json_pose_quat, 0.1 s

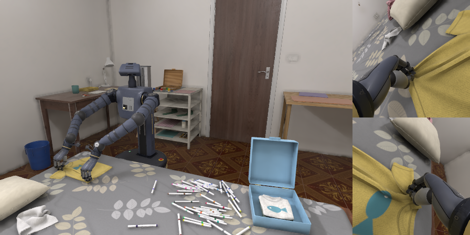R 683 -150 14, 1 -1 -100, 100 -1 1, 0, tips 16 54 118, 23 54 124, 3 56 124, -12 51 122, -28 53 109. L 685 117 15, 1 0 -100, -100 1 -1, 0, tips 15 -49 120, 23 -56 125, 3 -54 124, -13 -51 122, -28 -53 109. Base. Camera 1508 1233 791, -84 -46 -28, -48 88 0
{"right": {"position": [0.683, -0.150, 0.014], "rotation": [0.008, 0.710, 0.704, 0.003], "gripper": 0.000, "thumb": [0.016, 0.054, 0.118], "index": [0.023, 0.054, 0.124], "middle": [0.003, 0.056, 0.124], "ring": [-0.012, 0.051, 0.122], "little": [-0.028, 0.053, 0.109]}, "left": {"position": [0.685, 0.117, 0.015], "rotation": [0.002, -0.703, 0.711, -0.004], "gripper": 0.000, "thumb": [0.015, -0.049, 0.120], "index": [0.023, -0.056, 0.125], "middle": [0.003, -0.054, 0.124], "ring": [-0.013, -0.051, 0.122], "little": [-0.028, -0.053, 0.109]}, "base": [0.000, 0.000, 0.000]}

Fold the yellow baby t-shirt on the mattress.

{"right": {"position": [0.682, -0.149, 0.009], "rotation": [0.005, 0.710, 0.705, 0.000], "thumb": [0.021, 0.077, 0.101], "index": [0.019, 0.035, 0.114], "middle": [0.005, 0.044, 0.119]}, "left": {"position": [0.684, 0.119, 0.010], "rotation": [0.001, -0.704, 0.710, 0.000], "thumb": [0.021, -0.080, 0.100], "index": [0.019, -0.034, 0.114], "middle": [0.005, -0.043, 0.119]}}
